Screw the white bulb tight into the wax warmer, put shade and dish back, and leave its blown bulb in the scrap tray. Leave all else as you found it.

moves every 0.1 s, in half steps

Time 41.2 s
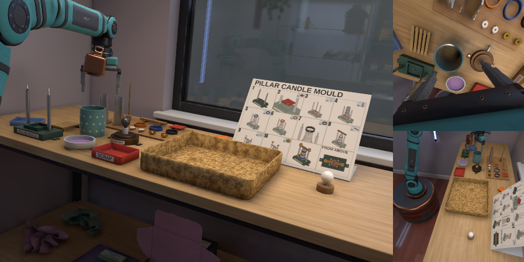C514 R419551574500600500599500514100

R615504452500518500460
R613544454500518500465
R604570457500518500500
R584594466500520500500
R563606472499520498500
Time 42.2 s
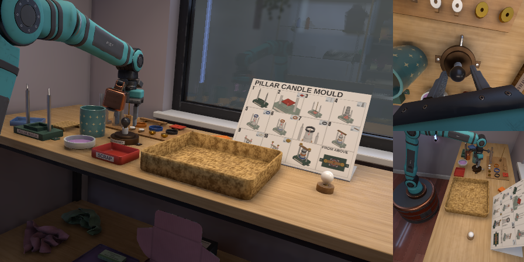C514 R443578564500600499599500489054

hold
hold
R499498498500500500469
hold
hold
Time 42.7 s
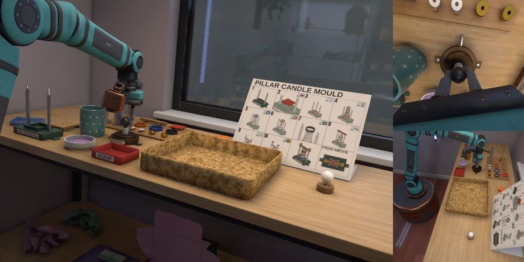C514 R443579564500600499599500488033

hold
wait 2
R501498497500458500500
R501498497500414500500
R501498497500376500500
R499498498500360500500
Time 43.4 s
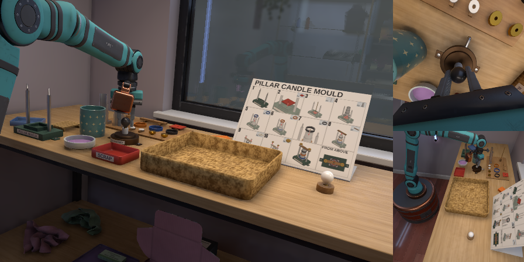C514 R443579564500600499597500524033

R499498498500354500500
R499498498500352500500
R499498498500350500500
R499498498500350500500
R499498498500350500500
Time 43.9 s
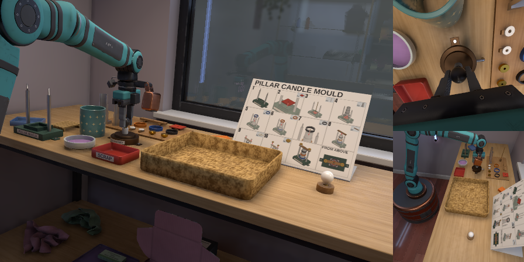C514 R443579565501600500529500596033

R499498496500352500500
R499498496500352500500
R499498496500352500500
R499498496498350501500
R498498494498350501500
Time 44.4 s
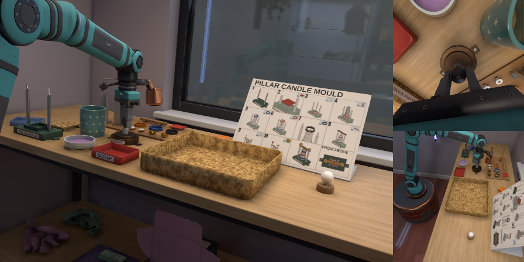C514 R443579565501600501432500573033

R498498494498350501500
R498498494498350501500
R498498494498352501500
R500498494500352500500
R500498494500352500500
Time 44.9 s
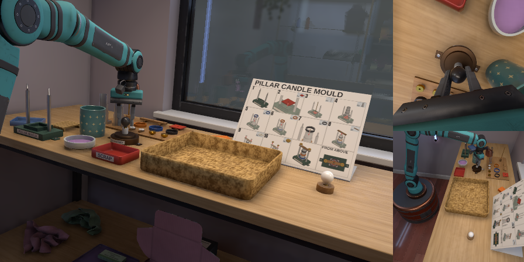C514 R443579565500600501403500477033

R500498494500350500500
R500498494500350500500
R501498496500350500500
R503498495500352500500
R503498495500352500500
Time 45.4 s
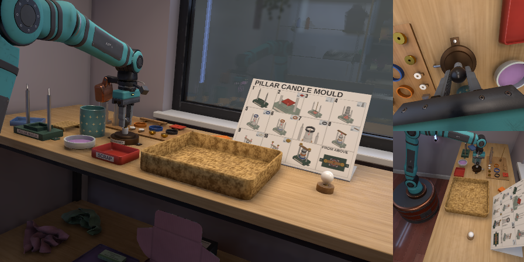C514 R442579565499600500461500408033

R503498495500352500500
R503498495500350500500
R503498497500350500500
R503498497500356500500
R501498497500388500500
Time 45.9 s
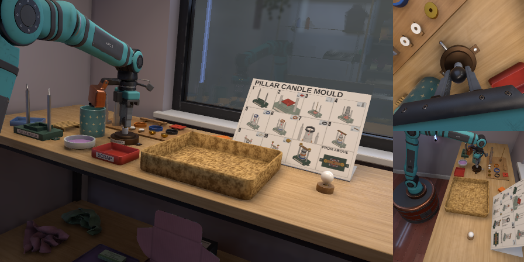C514 R443579565499600500568500427033

R501498497500426500511
R501498497500462500500
hold
hold
R499496498500506500500
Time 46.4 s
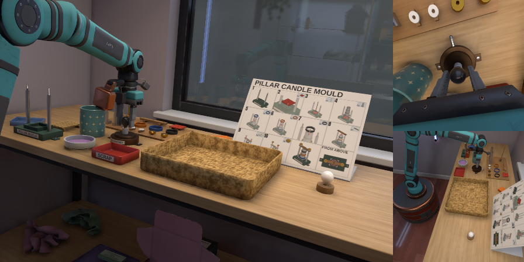C514 R443579564500600499588500453044

R499496498500542500500
R499496498500584500500
R499498498500620500500
R499498498500638500500
R501498497500646500500
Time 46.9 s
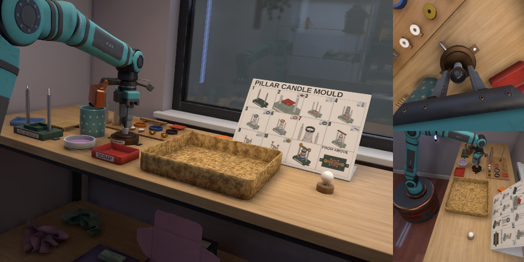C514 R443579565499600499558500419044

R501498497500648500500
R501496497502650499500
R499496498501650497500
R499496498500650500500
R500498500500648500500
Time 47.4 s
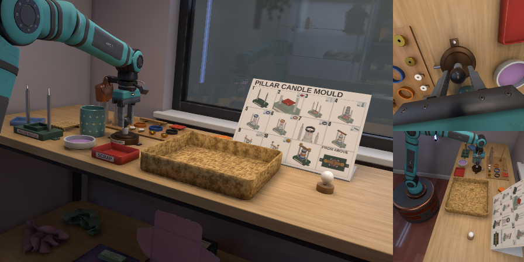C514 R443579564500600500450500413044

R500498500500648500500
R499498498500648500500
R499498498502650499500
R499498498502650499500
R501496497499650498500
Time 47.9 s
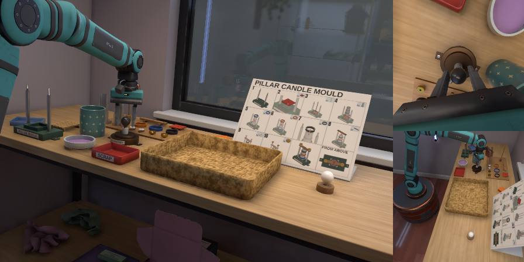C514 R443579565500600500400500500044

R501496497500648500500
R499498498500648500500
R499498498500648500500
R499498498499650498500
R499498498499650498500
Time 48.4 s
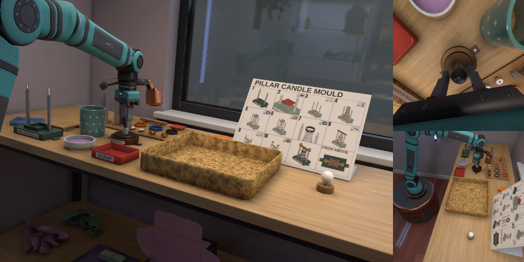C514 R443579565500600500441499581044

R499498498499650498500
R499496498500648500500
R499496498500648500500
R501496497500648500500
R501498497500650500500
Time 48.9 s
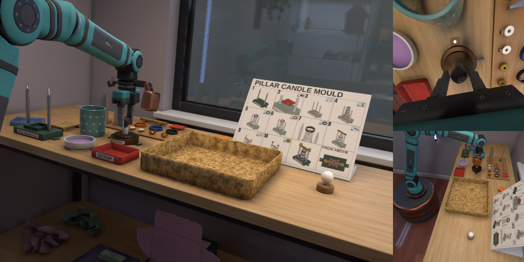C514 R443579565501600500549500587044

R499498498500644500500
R499498498500612500500
R499498498500574500500
R499498498500538500500
hold
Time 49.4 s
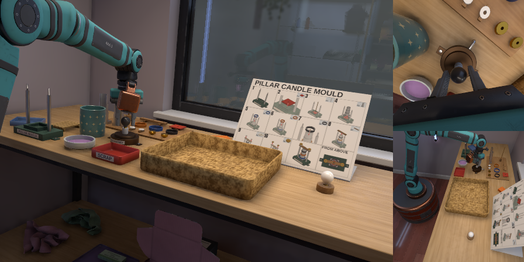C514 R443579565501600500595499532044

hold
R501496497500502500479
hold
hold
hold
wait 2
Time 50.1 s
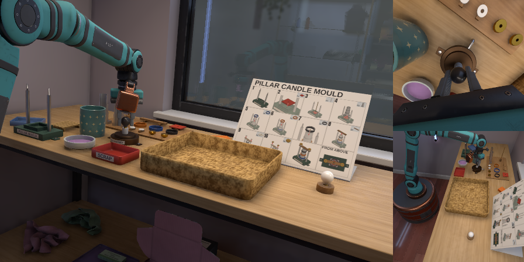C514 R443579565501600500596500529033

R499496498500456500500
R499496498500414500500
R499496498500376500500
R499496498500360500500
R499496498500354500500
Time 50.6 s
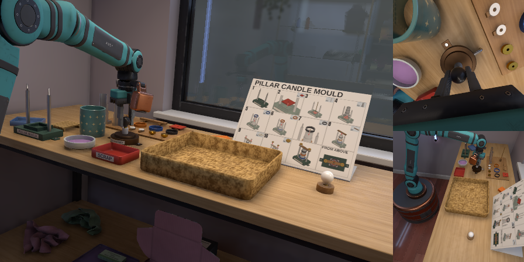C514 R443579565501600500572500569033

R499496498500352500500
R499496498500352500500
R499496496500350500500
R499496496500350500500
R499496496500350500500
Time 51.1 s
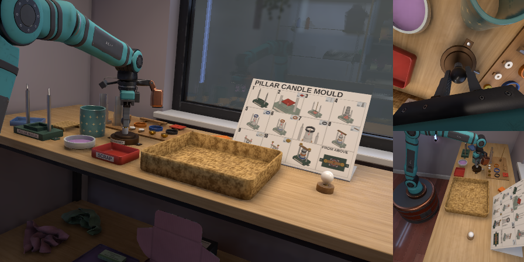C514 R443579565501600501467500594033

R499496496498352501500
R499496496498352501500
R498496494498352501500
R498496494500350500500
R498496494500350500500
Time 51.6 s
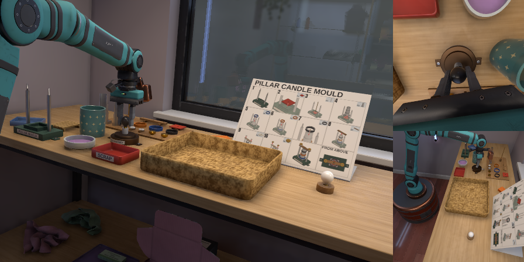C514 R443578565500600501402500519033

R500496494500350500500
R500496494500352500500
R501496496500352500500
R501496496500352500500
R501496496500350500500
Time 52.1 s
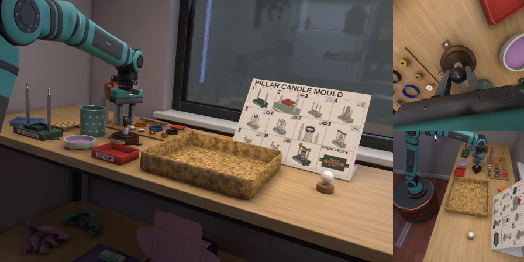C514 R443578565499600500434500425033

R501496496500350500500
R501496496500350500500
R503496495500352500500
R503496495500352500500
R503496497500352500500
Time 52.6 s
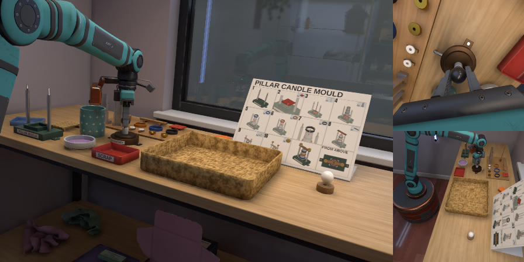C514 R443578565499600500523500403033

R501496497500356500500
R501496497500388500500
R501496497500424500511
R501496497500462500500
hold
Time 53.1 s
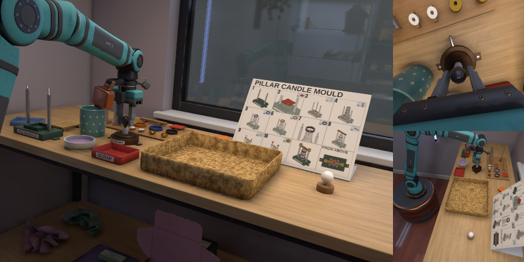C514 R443578565500600499587500451044

hold
R499498498500506500500
R499498498500542500500
R499498498500584500500
R499498498500620500500
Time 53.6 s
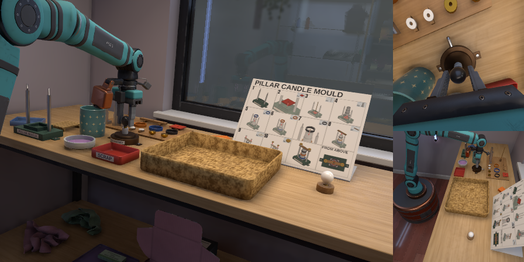C514 R443578565500600499578500438044

R499498498500638500500
R499498498500646500500
R501498497502648499500
R501496497502650499500
R501496497502650499500
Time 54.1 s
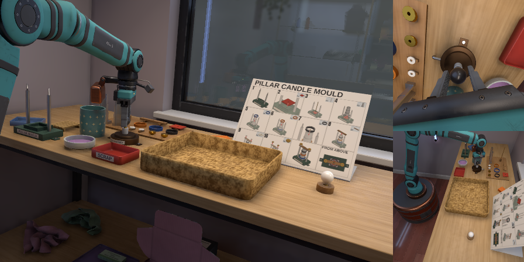C514 R443578565500600500490500401044

R499496498500650500500
R499498498500648500500
R499498498500648500500
R499498498500648500500
R499498498502650499500
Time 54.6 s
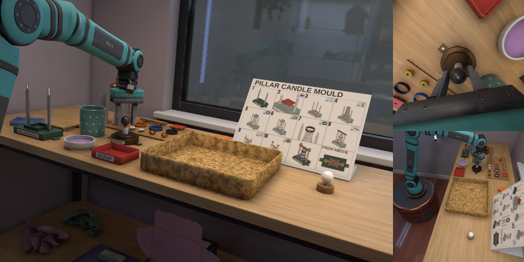C514 R443578565500600500409499459044

R499498498502650499500
R499496498500650500500
R499496498500648500500
R501498497500648500500
R501498497499648498500
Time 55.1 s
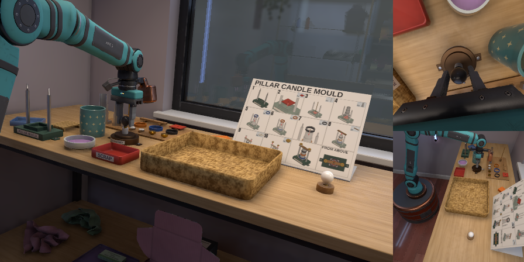C514 R443578565500600500419499558044

R501498497499650498500
R499496498499650498500
R499498498500650500500
R499496498500648500500
R499498498500648500500
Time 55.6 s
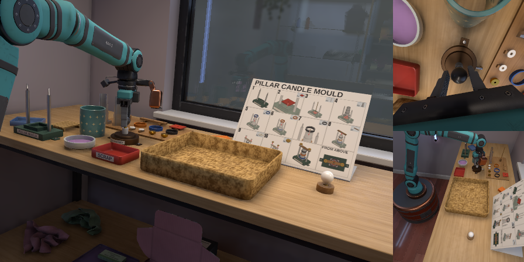C514 R443578564500600500510500599044

R500498500500642500500
R500498500500612500500
R499498498500576500500
R499496498500540500500
hold
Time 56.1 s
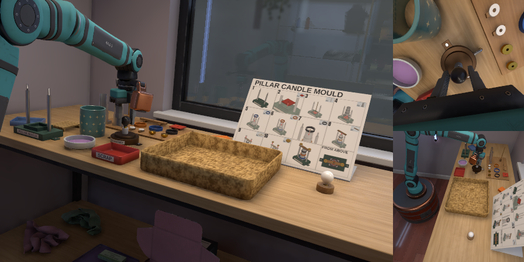C514 R443578565501600500574500568044

hold
R501498497500500500479
hold
hold
hold
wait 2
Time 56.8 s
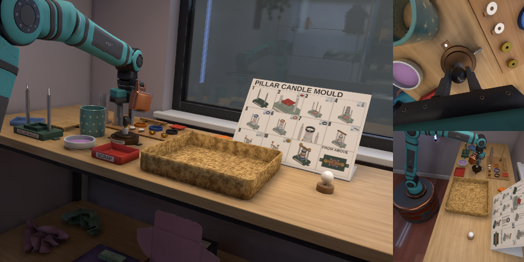C514 R443578565501600500575500566033

R499498498500458500500
R499498498500414500500
R499496498500376500500
R499496498500360500500
R499496496500354500500
